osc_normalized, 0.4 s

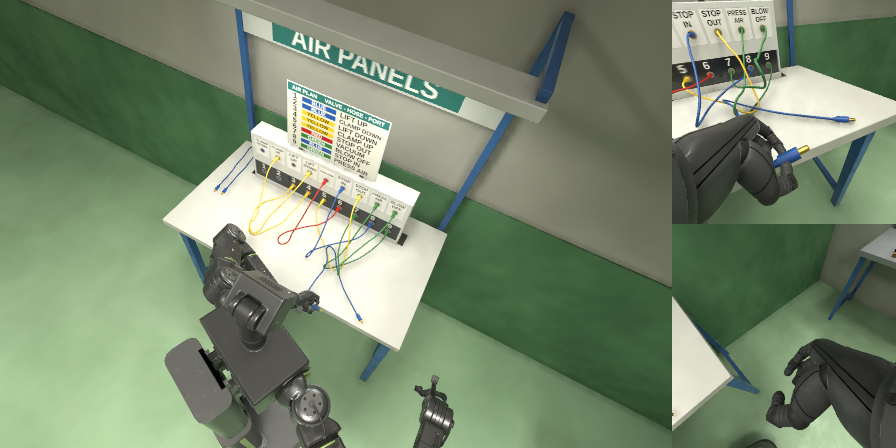R 395 -375 1051, 9 62 -78, 65 -63 -42, 14, tips 14 21 91, 14 58 91, 6 37 63, -8 34 56, -17 33 50. L 349 88 852, 20 -53 -83, -94 -34 0, 2, tips 14 -28 90, 15 -49 92, 6 -38 53, -9 -36 47, -18 -35 42. Base. Camera -50 -299 2212, 43 39 -81, 76 -64 10

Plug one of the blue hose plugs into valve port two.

[0.000, 0.000, 0.000, 0.000, 0.000, 0.000, 0.65, 0.000, 0.000, 0.000, 0.000, 0.000, 0.000, 0.000, 0.000, 0.000, 0.000, 0.000, 0.000, 0.000, 0.000, 0.000, 0.000, 0.000, 0.000, 0.000, 0.000, 0.000, 1.00, 0.000, 0.000, 0.000, 0.000, 0.000, 0.000, 0.000, 0.000, 0.000, 0.000, 0.000, 0.000, 0.000, 0.000, 0.000, 0.000, 0.000, 0.000]
